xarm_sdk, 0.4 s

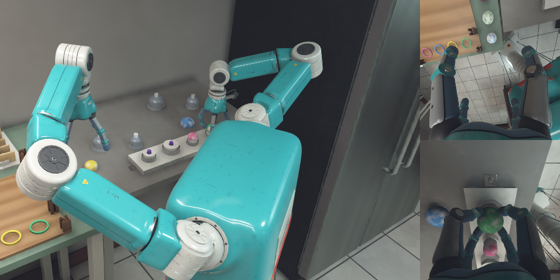R 234 -495 57, 0 1 -100, -21 98 1, 40, tips 0 -26 123, 27 0 123, 0 28 124, -27 0 123. L 412 76 301, 0 0 -100, 0 -100 0, 126, tips 0 73 123, 73 0 123, 0 -73 123, -73 0 123. Base. Camera -164 941 1023, 22 -79 -57, -94 -33 10
right.set_servo_cartesian([234.1, -495.1, 56.6, 179.6, -0.1, -167.7])
right.set_gripper_position(271)
right.move_thumb(0.0, -25.7, 123.3)
right.move_index(26.7, 0.0, 122.7)
right.move_middle(0.0, 27.9, 123.7)
right.move_ring(-27.2, 0.0, 123.0)
left.set_servo_cartesian([411.7, 75.8, 301.2, 180.0, 0.1, 0.0])
left.set_gripper_position(850)
left.move_thumb(0.0, 72.7, 123.1)
left.move_index(72.8, 0.0, 123.1)
left.move_middle(0.0, -72.8, 123.1)
left.move_ring(-72.8, 0.0, 123.1)
base.move(0.0, 0.0, 0.0)

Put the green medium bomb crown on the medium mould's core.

right.set_servo_cartesian([234.8, -495.1, 66.3, 179.5, -0.1, -167.7])
right.set_gripper_position(325)
right.move_thumb(0.0, -30.5, 123.5)
right.move_index(31.4, 0.0, 123.0)
right.move_middle(0.0, 32.7, 124.0)
right.move_ring(-32.1, 0.0, 123.3)
left.set_servo_cartesian([411.7, 75.7, 301.1, 180.0, 0.1, 0.0])
